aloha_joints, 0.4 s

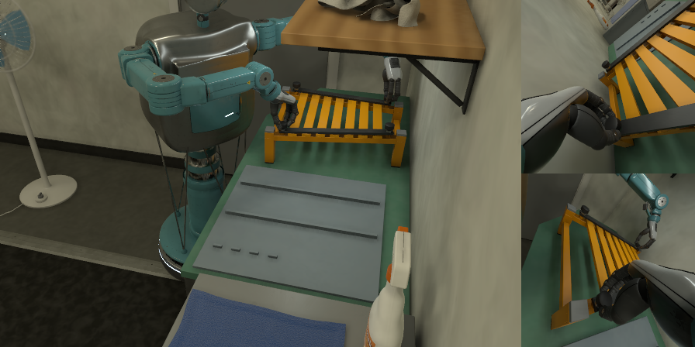R joints 105 13 -92 104 92 -51 2, 396 105 148, 0 0 -100, 0 100 0, 19, tips 8 30 123, 24 63 125, 7 65 124. L joints 105 94 -91 89 111 -62 -37, 458 536 148, 0 0 -100, -89 46 0, 19, tips 16 -30 124, 24 -66 125, 4 -62 125. Torso joints 234. Base. Camera 1431 -701 852, -68 47 -57, 57 82 -1
[1.825, 1.637, -1.590, 1.552, 1.934, -1.077, -0.648, 0.20, 0.016, -0.030, 0.124, 0.024, -0.066, 0.125, 0.004, -0.062, 0.125, 1.827, 0.221, -1.602, 1.818, 1.605, -0.895, 0.034, 0.20, 0.008, 0.030, 0.123, 0.024, 0.063, 0.125, 0.007, 0.065, 0.124, 0.234, 0.000, 0.000, 0.000]

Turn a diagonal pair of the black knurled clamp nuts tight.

[1.816, 1.566, -1.581, 1.410, 2.090, -1.216, -0.980, 0.05, 0.011, -0.056, 0.113, 0.022, -0.050, 0.120, 0.006, -0.052, 0.120, 1.852, 0.232, -1.624, 1.866, 1.510, -0.878, 0.216, 0.04, 0.019, 0.059, 0.112, 0.022, 0.051, 0.120, 0.006, 0.051, 0.119, 0.234, 0.000, 0.000, 0.000]
